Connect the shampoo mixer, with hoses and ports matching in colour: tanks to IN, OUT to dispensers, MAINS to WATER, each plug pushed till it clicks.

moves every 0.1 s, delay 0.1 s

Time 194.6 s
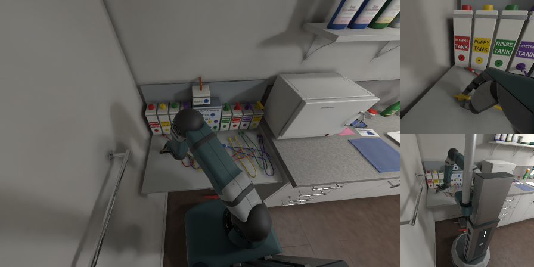C549 R437699377439579501497496600001t512537624i517561625m507545563e492578326 E490549

R493500475500496500500
R493502475499496500500t510528487
R493502478499496500500
R495502485
R497502492
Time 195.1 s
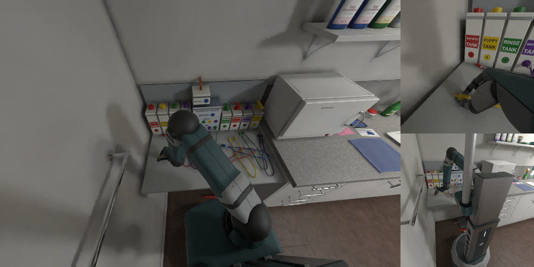C549 R434699365439579497491497600001t513537624i517561625m507545563e488576322 E490549

R499501496500499501500
hold
hold
hold
R500500500500500500500t510527487i504471486
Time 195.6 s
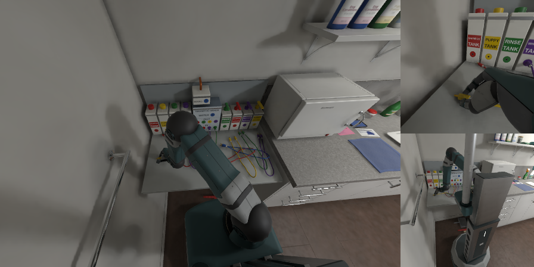C549 R433700364438579496490497599001t513537623i517561625m507545563e487576321 E490549

hold
hold
hold
Rt503516494i502483494
Rt498502500i500498500
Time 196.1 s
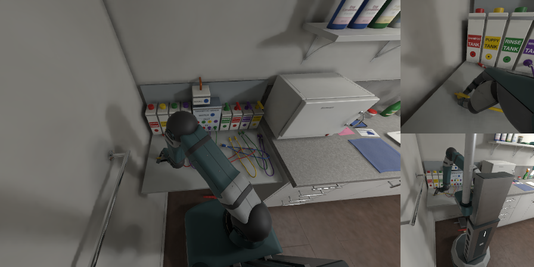C549 R433700364438579496490497599001t518537624i516561625m507545563e487576321 E490549

Rt497498500i500502500
Rt499496500i501503500
Rt500496499i501504499
Rt500497500
Rt500495500i500501500m500499504
